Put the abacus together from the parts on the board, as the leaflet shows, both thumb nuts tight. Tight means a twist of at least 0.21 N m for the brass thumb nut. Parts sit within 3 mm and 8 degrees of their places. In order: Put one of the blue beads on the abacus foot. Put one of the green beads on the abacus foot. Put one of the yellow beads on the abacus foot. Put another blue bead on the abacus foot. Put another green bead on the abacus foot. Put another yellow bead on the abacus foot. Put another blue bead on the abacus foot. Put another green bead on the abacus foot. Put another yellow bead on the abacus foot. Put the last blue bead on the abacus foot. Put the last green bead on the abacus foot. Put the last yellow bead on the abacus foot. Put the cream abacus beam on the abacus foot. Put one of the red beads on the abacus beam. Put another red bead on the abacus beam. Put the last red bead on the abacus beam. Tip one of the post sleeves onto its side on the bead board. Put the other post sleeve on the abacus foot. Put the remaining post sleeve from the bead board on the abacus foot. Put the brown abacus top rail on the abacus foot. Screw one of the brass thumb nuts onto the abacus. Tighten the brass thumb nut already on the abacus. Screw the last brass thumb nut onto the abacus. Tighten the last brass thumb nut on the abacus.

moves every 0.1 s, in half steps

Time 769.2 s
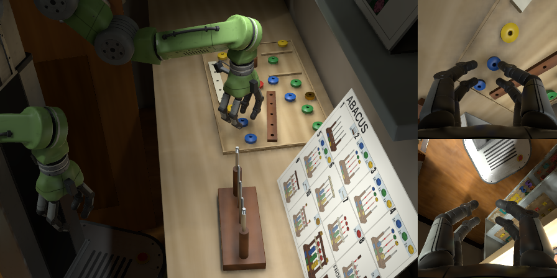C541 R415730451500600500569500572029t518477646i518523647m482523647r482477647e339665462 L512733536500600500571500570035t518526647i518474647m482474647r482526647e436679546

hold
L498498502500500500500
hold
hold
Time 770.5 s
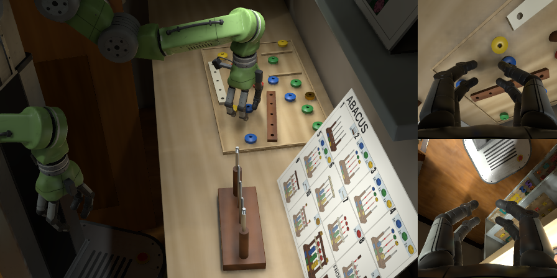C541 R415730451500600500569500572029t518477646i518523647m482523647r482477647e339665462 L515733546500600499546501589035t518526647i518474647m482474647r482526647e438678548

L518500555502446498500
L515498549502454500500
L510498536500466500500
L505500521500482500500
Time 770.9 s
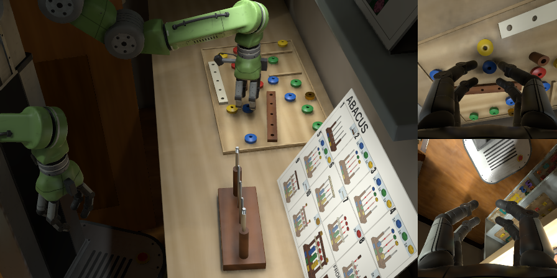C541 R415730451500600500569500572029t518477646i518523647m482523647r482477647e339665462 L517734555500600499518501598035t518526647i518474647m482474647r482526647e441677550

hold
hold
hold
hold
L498514500t500497500i500503500m500503500r500497500
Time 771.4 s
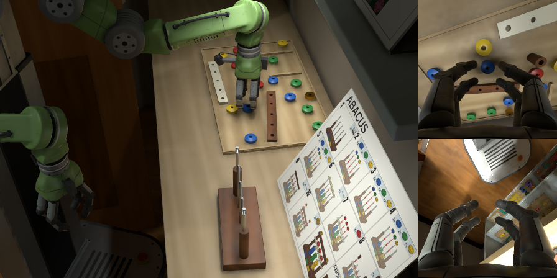C541 R415730451500600500569500572029t518477646i518523647m482523647r482477647e339665462 L517734555500600500517500598035t518526647i518474647m482474647r482526647e441677550

L498530500t500492500i500508500m500508500r500492500
L500536500t500488500i500512500m500512500r500488500
L500532500t500498499i500503499m500503499r500497499
L500518500500498498500t500495498i500509497m500509497r500491497
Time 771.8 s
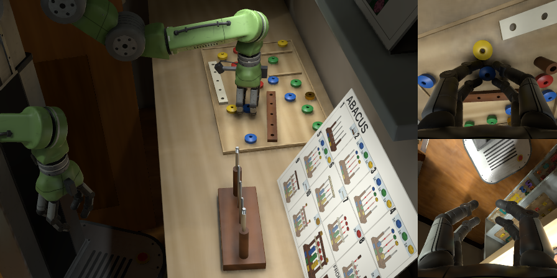C541 R415730451500600500569500572029t518477646i518523647m482523647r482477647e339665462 L517741555500600500517500598018t518517646i518483646m482483646r482517646e441678550

Lt500496500i500504500m500504500r500496500
Lt500497500i500503500m500503500r500497500
Lt500495498i500508497m500507497r500492497
Lt500492496i500514494m500514494r500486494
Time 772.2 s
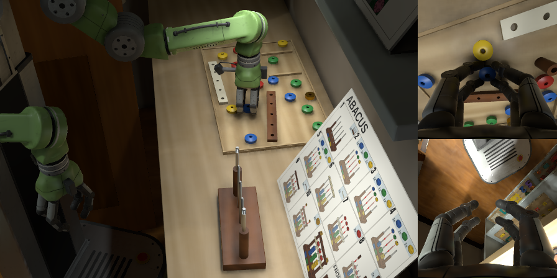C541 R415730451500600500569500572029t518477646i518523647m482523647r482477647e339665462 L517741555500600500517500599010t519513645i518487645m482488645r482513645e441679550

L498498498500502500500m500512494
L497474491500506500500m500509496r500489495
L498448477500512500500m500507497r500491496
L495432444500524500500t499493497
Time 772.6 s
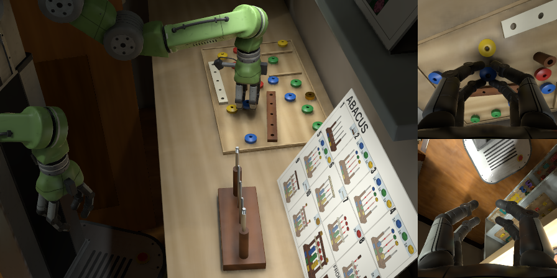C541 R415730451500600500569500572029t518477646i518523647m482523647r482477647e339665462 L517734552500600500523500597009t519513645i518488645m482491644r482511644e440677549

L489432413500538500500
L487432393500546500500
L488434387500546502500
L490434387500546502500
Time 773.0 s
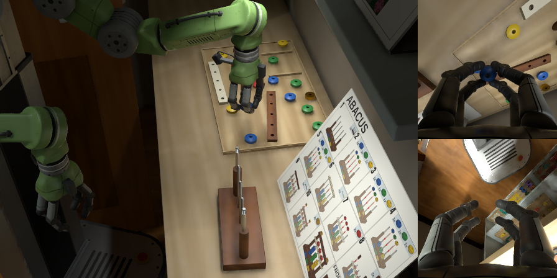C541 R415730451500600500569500572029t518477646i518523647m482523647r482477647e339665462 L515720530501600501552499586009t519513645i518488645m482491644r482511644e440673545

L488436387500548502500
L488436387500548502500
L488438387498546502500
L488442383498546502500
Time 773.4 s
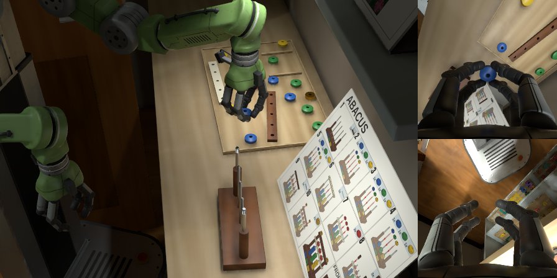C541 R415730451500600500569500572029t518477646i518523647m482523647r482477647e339665462 L513707507501600501577499564009t519513645i518488645m482491644r482511644e444666539

L487448380498548502500
L487456378500548502500
L487464376500546502500e528460438
L486474374498546500500e526464435
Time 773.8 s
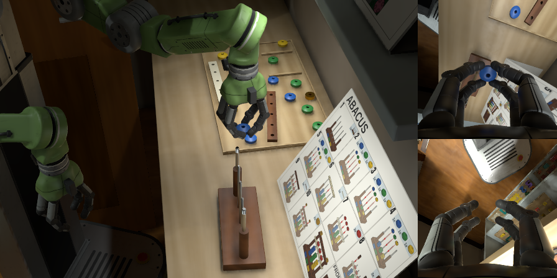C541 R415730450500600500569500572029t518477646i518523647m482523647r482477647e339664462 L510699481500600501594500534009t519513645i518488645m482491644r482511644e451658527

L487482380498542500500m500506498
L487496403498528500500
L491502430498512500500
L495506465
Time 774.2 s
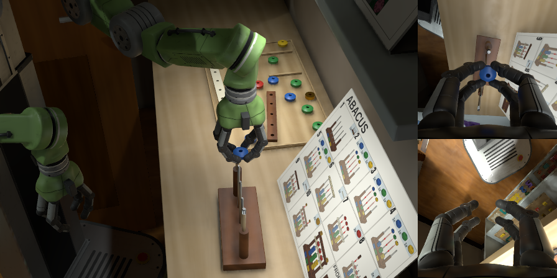C541 R415730450500600500569500572029t518477646i518523647m482523647r482477647e339664462 L508698462500600501598500518009t519513645i518488645m482490644r482511644e455654515

hold
hold
hold
L498498502498500500500
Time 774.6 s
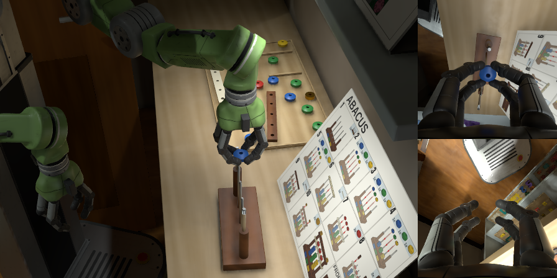C541 R415730450500600500569500572029t518477646i518523647m482523647r482477647e339664462 L508698462500600501598500518009t519513645i518488645m482490644r482511644e455654514

hold
hold
L500500502
hold
Li501513494m501507497
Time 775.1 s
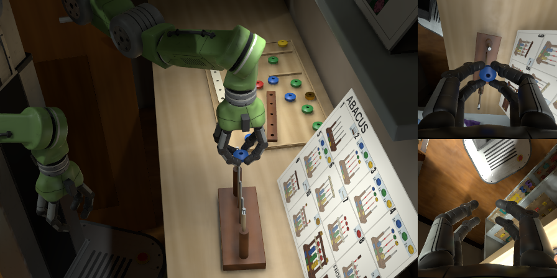C541 R415730450500600500569500572029t518477646i518523647m482523647r482477647e339664462 L508698462500600500598500518009t519513645i518488645m482490644r482511644e455654515

Li501513494m501507497
Li501513494m501506498r501492497
hold
L497498504
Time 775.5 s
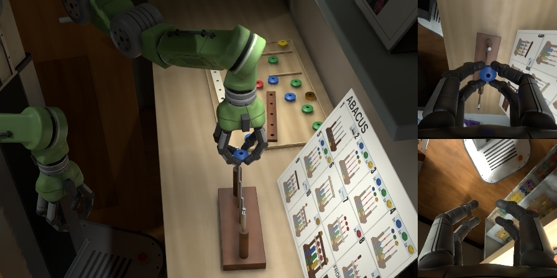C541 R415730450500600500569500572029t518477646i518523647m482523647r482477647e339664462 L508698462500600500598500518009t519513645i518488645m482490644r482511644e455654515

hold
hold
hold
L493518503
L489536504
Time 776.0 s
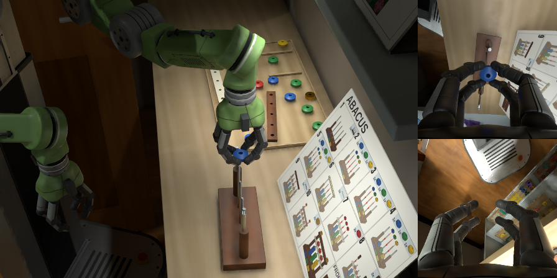C541 R415730450500600500569500572029t518477646i518523647m482523647r482477647e339664462 L508700462500600500598500518009t519513645i518488645m482490644r482511644e455655515

L491542505i501512494m501506497r501491496
L498538502
L500550502
L497568504i501512495m501506498r501491496
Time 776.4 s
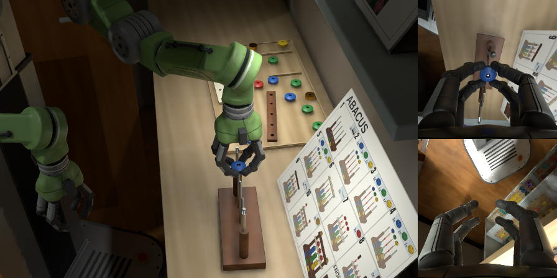C541 R415730450500600500569500572029t518477646i518523647m482523647r482477647e339664462 L507709462500600500598500518007t519512644i518489644m482490644r482511644e454660516

L497580504t499492497i501512496m501508498r501489496
L497584504
L497572504
L497552504i501512495m501508497r501489496
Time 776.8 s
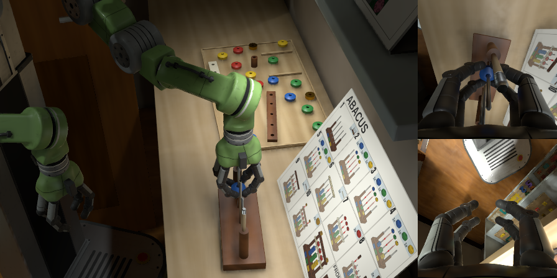C541 R415730450500600500569500572029t518477646i518523647m482523647r482477647e339664462 L507725462500600500598500518007t519512645i518489645m482491645r482511645e453666517

L497528504i501512495m501508497r501489496
Li501512495m501508497r501489496
L497502504i501512495m501508497r501489496
Li501512494m501508496r501489495
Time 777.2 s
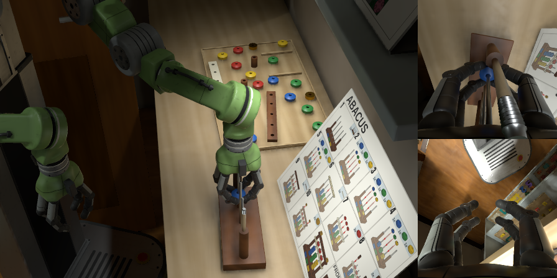C541 R415730450500600500569500572029t518477646i518523647m482523647r482477647e339664462 L507729462500600500598500518007t519512645i518489645m482491645r482511645e452667517

Lt499494497i501509496m501506497r501492496
Lt500498499i500503499m500502499r500497499
L497498504t500501500i500499500m500499500r500501500
Lt500501500i500499500m500499500r500501500
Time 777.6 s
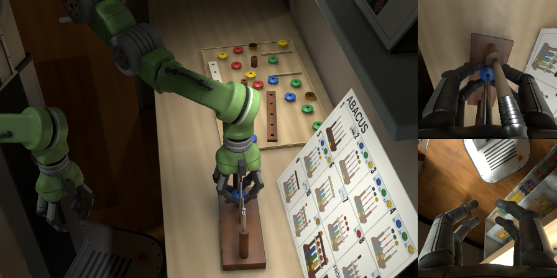C541 R415730450500600500569500572029t518477646i518523647m482523647r482477647e339664462 L507729462500600500598500518009t519513645i518488645m482490645r482513645e452667517

L497494504t500502500i500498500m500498500r500502500
L500470502t500502500i500498500m500498500r500501500
L500438502t500506500i500494500m500492500r500506500
L500404502t499512501i500489501m500486501r500511500
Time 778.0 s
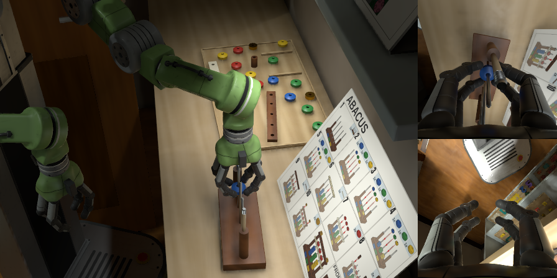C541 R415730450500600500569500572029t518477646i518523647m482523647r482477647e339664462 L507720463500600500598500518018t519518645i518484645m482484645r482517645e453665517

L499382506i500489501m500486501r500512500
L506378523t499505501i500493501m500492501r500507501
L517396547500498500500m500498501r500502501
L534438582500496500500
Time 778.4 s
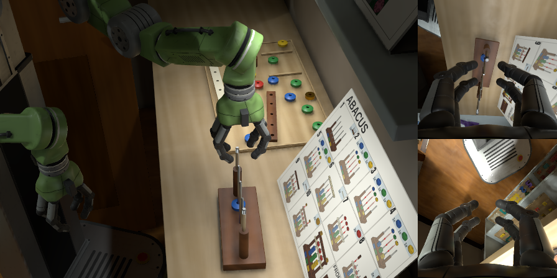C541 R415730450500600500569500572029t518477646i518523647m482523647r482477647e339664462 L509698469501600499598499519035t518526646i518475646m482474646r482526646e453656518

L545480610502494502500
Re500498500 L549512625502494502500e508520552
L549524625502494502500
L547532623502494500500
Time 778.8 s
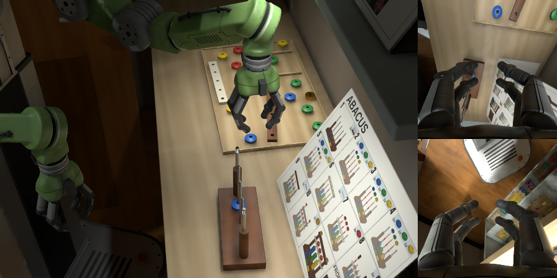C541 R415730451500600500569500572029t518477646i518523647m482523647r482477647e339664462 L519700494500600499597500523034t518525646i518475646m482475647r482525646e454659529

L548532621502494500500
L546536621502494500500
L546536621500492498500
L546536619500492498500
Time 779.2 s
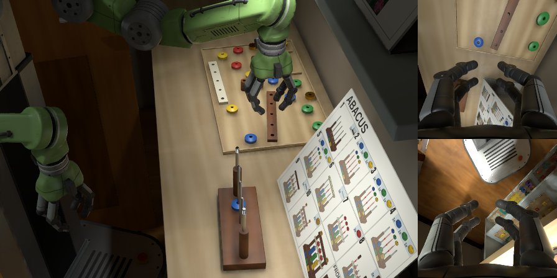C541 R415730450500600500569500572029t518477646i518523647m482523647r482477647e339664462 L529708519500600499596500528034t518525646i518475646m482475647r482525646e457663538

L548534621502494498500
L548534621502494498500
L548534619500494498500
L548534619500494498500
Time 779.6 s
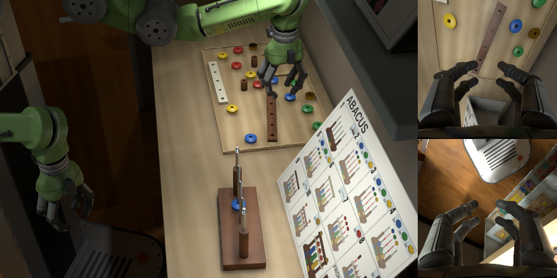C541 R415730451500600500569500572029t518477646i518523647m482523647r482477647e339664462 L539715544499600499595501532034t518525646i518475646m482475647r482525646e463666546

L548534619502494498500
L546534619503494496500
L546534619503494496500
L546534619503492496500
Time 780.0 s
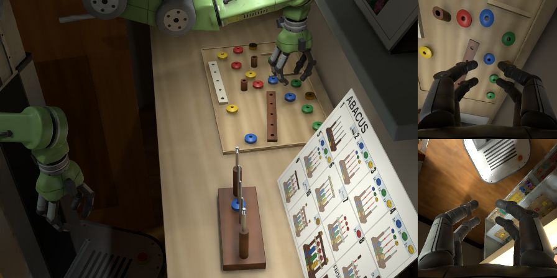C541 R415730451500600500569500572029t518477646i518523647m482523647r482477647e339664462 L549723569499600499593501536034t518525646i518475646m482475647r482525646e472665555

L545536610
L532546580502496498500
L517552545
L505534517503498496500
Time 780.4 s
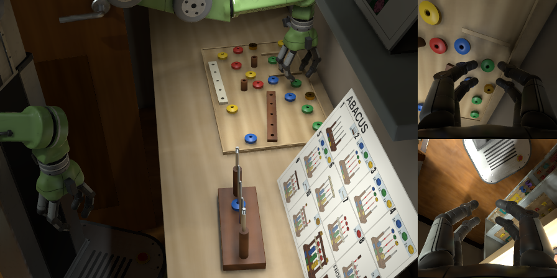C541 R415730451500600500569500572029t518477646i518523647m482523647r482477647e339664462 L554733583498600499592502538034t518525646i518475646m482475647r482525646e481661564

L502510502
hold
hold
hold
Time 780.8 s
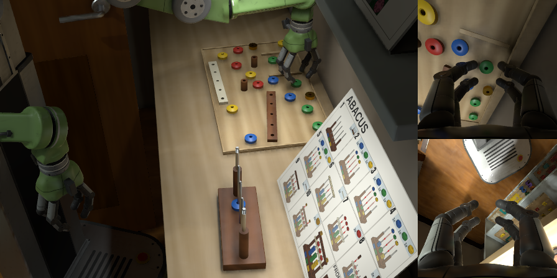C541 R415730451500600500569500572029t518477646i518523647m482523647r482477647e339664462 L554733583500600500592500539034t518525646i518475646m482475647r482525646e480661564

hold
hold
hold
L498498498
L499496496
